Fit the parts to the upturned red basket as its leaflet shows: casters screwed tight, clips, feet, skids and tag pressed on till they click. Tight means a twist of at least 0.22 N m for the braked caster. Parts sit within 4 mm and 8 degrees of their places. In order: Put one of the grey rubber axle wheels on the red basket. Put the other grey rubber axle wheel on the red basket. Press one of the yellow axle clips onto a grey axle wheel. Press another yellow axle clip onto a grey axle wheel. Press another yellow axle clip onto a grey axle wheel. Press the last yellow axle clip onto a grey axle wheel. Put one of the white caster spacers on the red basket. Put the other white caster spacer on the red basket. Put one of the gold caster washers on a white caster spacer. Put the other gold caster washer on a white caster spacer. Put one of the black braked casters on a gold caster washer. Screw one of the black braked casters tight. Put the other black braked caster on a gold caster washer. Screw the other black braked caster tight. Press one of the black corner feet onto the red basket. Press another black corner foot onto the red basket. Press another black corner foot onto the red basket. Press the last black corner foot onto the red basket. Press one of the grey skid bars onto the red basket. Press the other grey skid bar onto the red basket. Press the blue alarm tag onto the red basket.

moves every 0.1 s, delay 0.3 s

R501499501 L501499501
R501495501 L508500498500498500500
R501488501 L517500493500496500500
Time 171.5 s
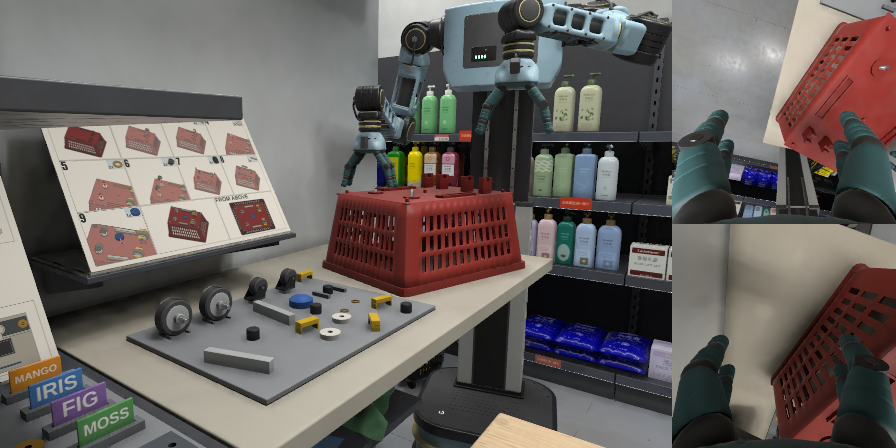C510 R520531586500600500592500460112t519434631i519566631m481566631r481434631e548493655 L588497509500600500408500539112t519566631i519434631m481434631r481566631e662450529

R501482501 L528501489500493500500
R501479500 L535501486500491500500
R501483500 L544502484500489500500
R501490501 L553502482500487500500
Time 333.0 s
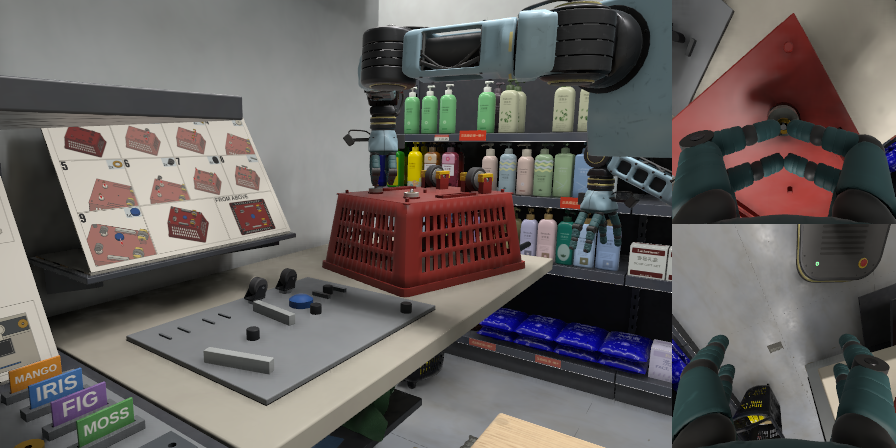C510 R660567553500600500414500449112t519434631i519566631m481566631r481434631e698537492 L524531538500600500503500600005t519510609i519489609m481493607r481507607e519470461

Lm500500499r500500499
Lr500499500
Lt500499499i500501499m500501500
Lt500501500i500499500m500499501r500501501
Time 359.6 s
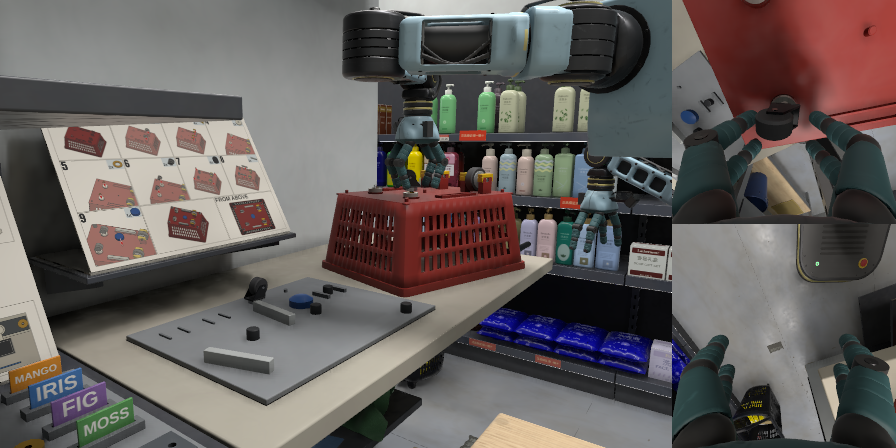C510 R660567553500600500414500449112t519434631i519566631m481566631r481434631e698537492 L539524509500600500589500546052t518534631i519466631m481466631r481533631e511470437

L503499508500442500500
L501499506500458500500t500488500i500512500m500512500r500488500
L501500502t500488500i500512500m500512500r500488500
Lt500497500i500506500m500506500r500494500
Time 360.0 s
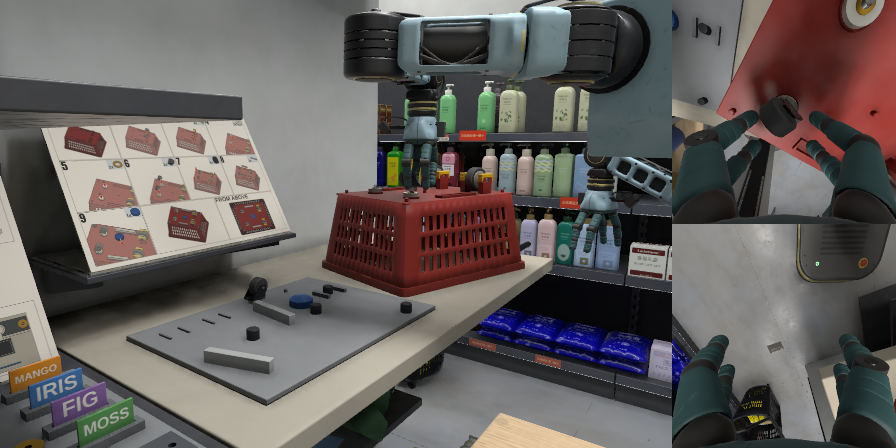C510 R660567553500600500414500449112t519434631i519566631m481566631r481434631e698537492 L541524512500600500527500596049t518532631i519467631m481467631r481532631e511469441

L501500499500497500500t500493497i500511496m500511496r500489496
L501500498500503500500t500483492i500524488m500523489r500477488
L500500496500516500500t500473486i500537477m500535478r500465477
L500499493500533500500t500472485i500538476m500530479r500469479
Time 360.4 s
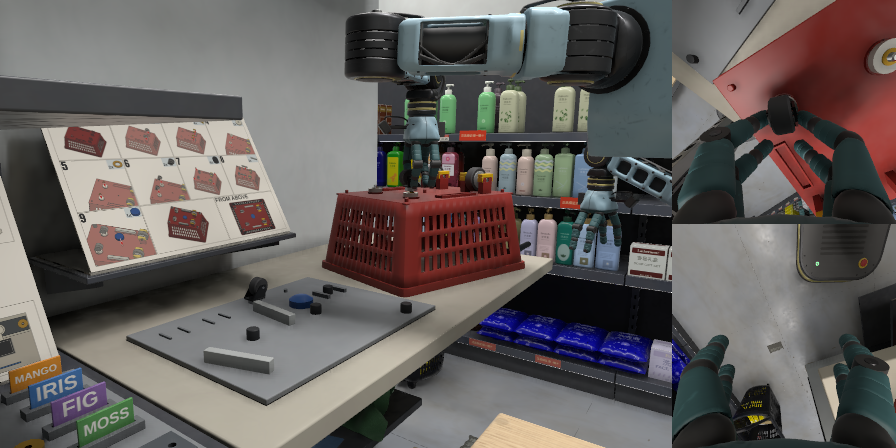C510 R660567553500600500414500449112t519434631i519566631m481566631r481434631e698537492 L542524513500600500490500600023t518520632i519480631m481481631r481518631e512469443

L499499491500548500500t500470485i500539475m500526483r500474483
L498498490500557500500t500471485m500525483
L496498490501562500500
L494499490501563500500r500475482e499498491
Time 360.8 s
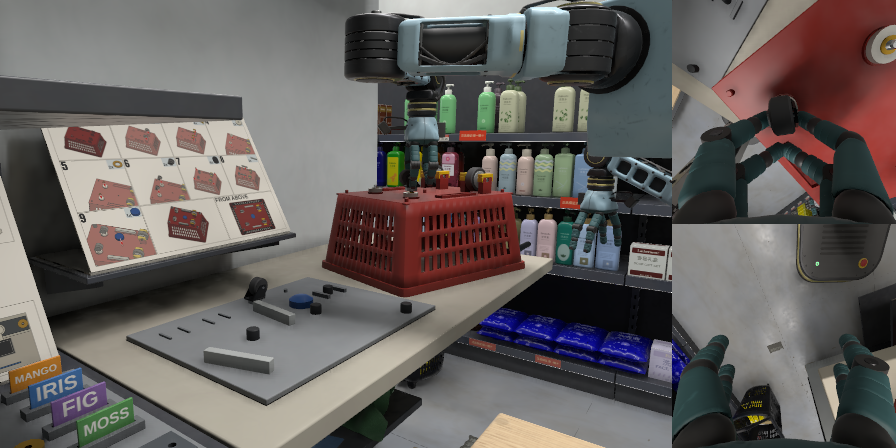C510 R660567553500600500414500449112t519434631i519566631m481566631r481434631e698537492 L542524513500600500506500600019t518518630i519483630m481495625r481505625e512469442

L493499492501564500500
L491499494500564500500
L491499495500564500500
L490499497500563500500
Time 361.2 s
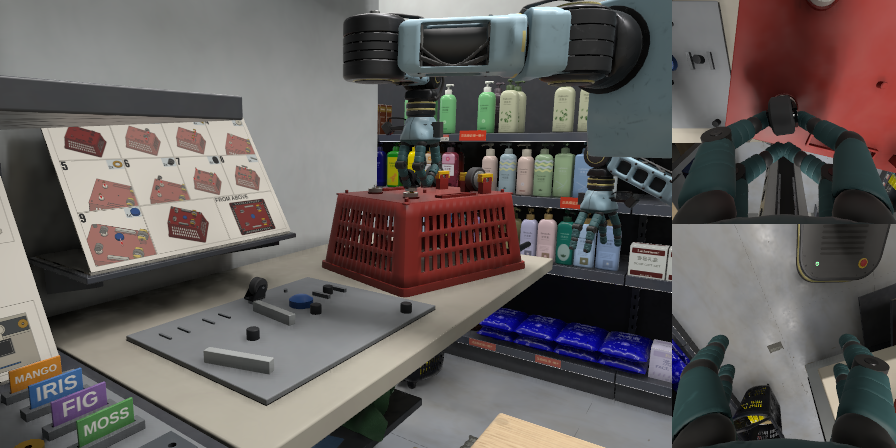C510 R660567553500600500414500449112t519434631i519566631m481566631r481434631e698537492 L540524510500600500571500571019t518518630i519482630m481495626r481504626e511470439

L490499499501563500500
L491499501501564500500
L491499503501564500500e500498502
Re502500502 L493499505500564500500e501497505
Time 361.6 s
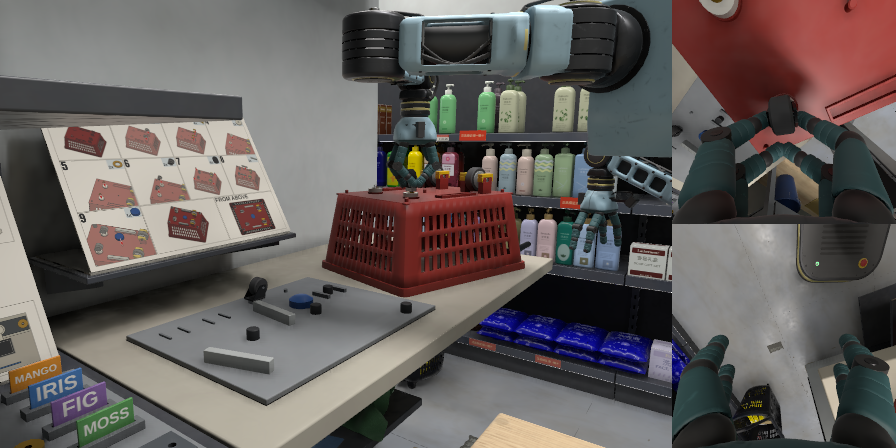C510 R660567553500600500414500449112t519434631i519566631m481566631r481434631e698537492 L537525508500600500600500501019t518518630i519482630m481495626r481504626e510470436

L494498506500563500500e501497507
L496498507500559500500
L497498506500550500500
L499499504501534500500t500485494i500523490m500514492r500486492
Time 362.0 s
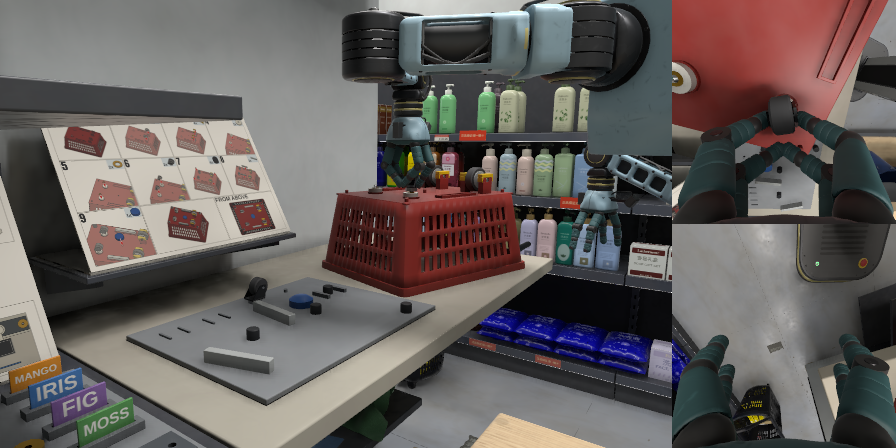C510 R660567553500600500414500449112t519434631i519566631m481566631r481434631e698536491 L534525510500600500572500431019t518517630i519482630m481495626r481504626e510470436

L500499501501515500500t500499500i500499500m500499500r500499500
L501498497500493500500t500502500i500498500m500498500r500502500
L502499495500474500500t500504500i500496500m500496500r500504500
L504499493500457500500t500511500i500490500m500487502r500516502
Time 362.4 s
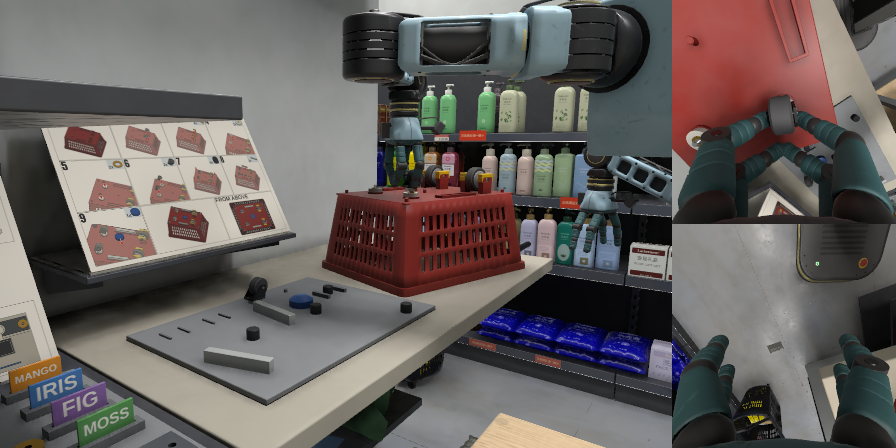C510 R660567553500600500414500449112t519434631i519566631m481566631r481434631e699537492 L532525512500600500519500402019t518518630i519482630m481494626r481504626e511470438

L505500491500444500500t500516501i500483500m500479504r500523504
L507499491500436500500t500512501i500488500m500479504r500522504e500498495
L509499492499432500500i500494501m500484503r500516503e500497497
L511499494500431500500i500499500r500509501e500498500
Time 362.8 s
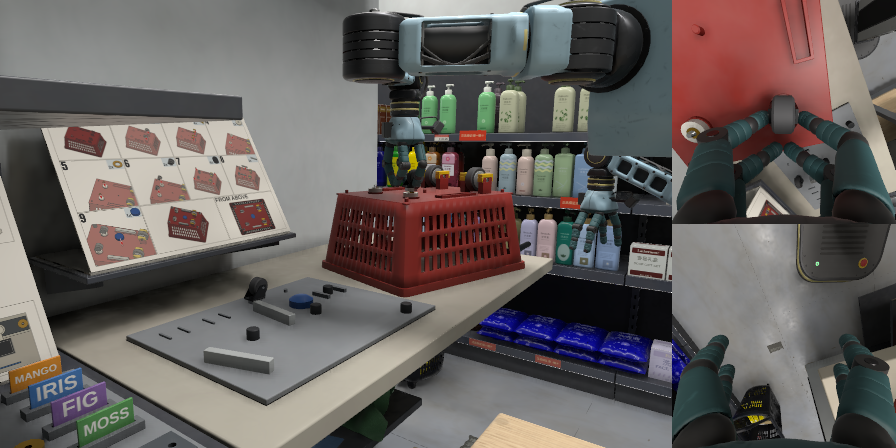C510 R660567553500600500414500449112t519434631i519566631m481566631r481434631e699537492 L533524511500600500540500408029t518522630i519477630m481489627r481509627e511470437

L512500496500431500500m500495501r500505501e500501501
L511499499500431500500m500497500e501499505
L511500501500431499500r500502500e501499506
L511500503500431500500e501500508
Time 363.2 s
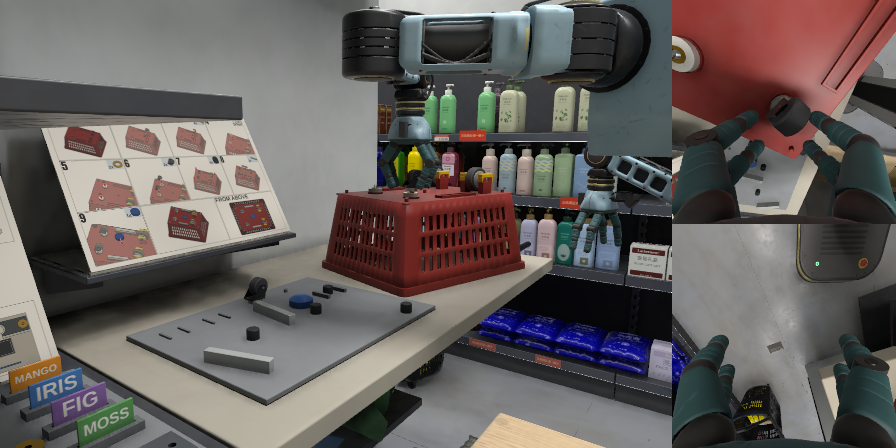C510 R660567553500600500414500449112t519434631i519566631m481566631r481434631e699537492 L535524508500600500593500465052t518534631i519466631m481469631r481531631e510470436

L510500505500431500500e501500508
L508499507500432500500e502499511
L506499508500432500500
L505499508500435500500t500488500i500512500m500512500r500488500
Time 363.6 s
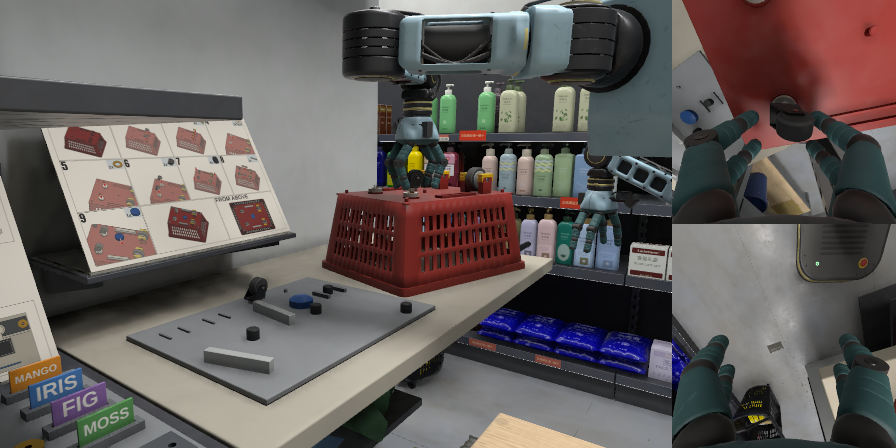C510 R660567553500600500414500449112t519434631i519566631m481566631r481434631e699537492 L539524509500600500589500546052t518534631i519466631m481466631r481534631e511470437

L503499508500442500500
L502499506500457500500t500488500i500512500m500512500r500488500
L501500503500476500500t500487500i500512500m500512500r500488500
Lt500496500i500504500m500504500r500496500
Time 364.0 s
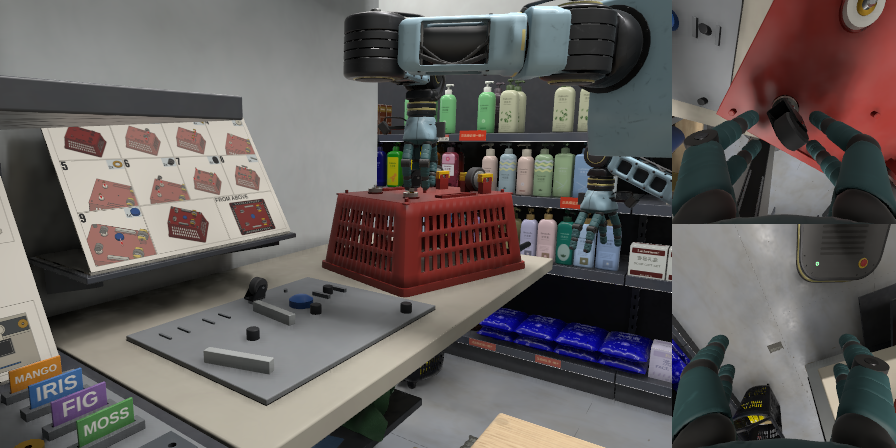C510 R660567553500600500414500449112t519434631i519566631m481566631r481434631e699537492 L541524511500600500527500596049t518532631i519467631m481467631r481533631e511469441

Lt500492497i500511496m500511496r500489496
Lt500483491i500525488m500524488r500476488
Lt500473485i500538477m500536477r500464477
L500499498500506500500t500472485i500538476m500531479r500469479
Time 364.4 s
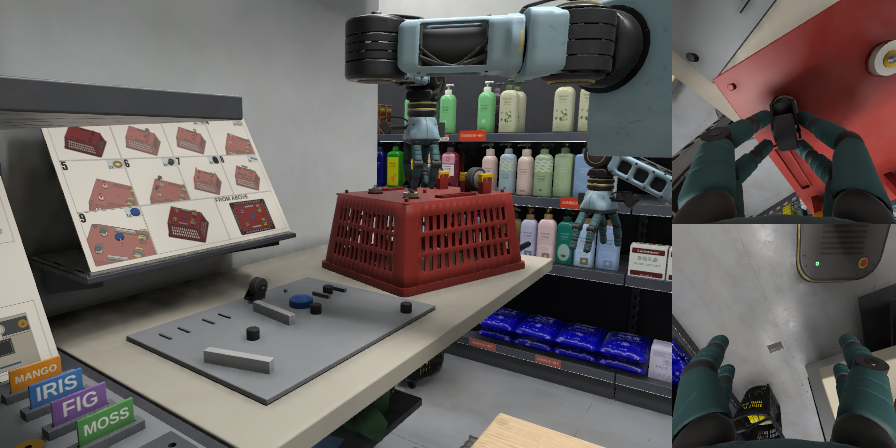C510 R660567553500600500414500449112t519434631i519566631m481566631r481434631e699537492 L542524514500600500488500599023t518520632i519480631m481481631r481519631e512470443

L501498496500518500500t500471485i500539475m500526483r500475483
L500498493500534500500m500525483
L499498490500548500500t500476489i500534481m500519489r500481489
L497498489501558500500t500477490i500533482e499496491
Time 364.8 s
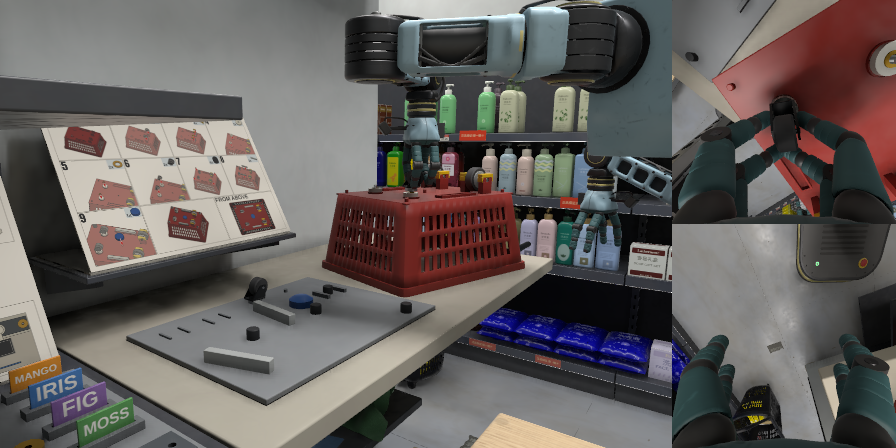C510 R660567553500600500414500449112t519434631i519566631m481566631r481434631e699537492 L542525513500600500490500599019t518518630i519483630m481495625r481505625e512470443

L496499489501562500500t500474487i500536478m500522485r500478485
L494499491501563500500t500471485i500540474m500525482r500474482
L493499492500563500500
L492498494500563500500
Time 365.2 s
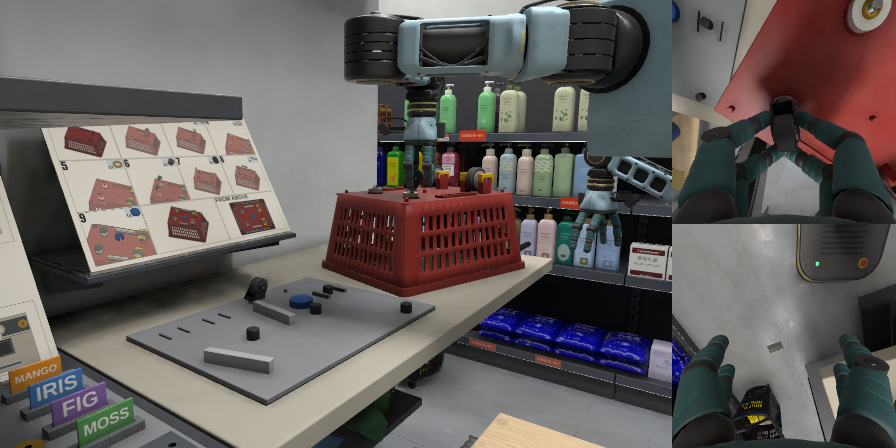C510 R660567553500600500414500449112t519434631i519566631m481566631r481434631e699537492 L541525511500600500540500592020t518518630i519482630m481495626r481505626e511470440

L491499495500563500500r500475482
L490499497501564500500
L490499499501564500500
L491499501501564500500e500499498
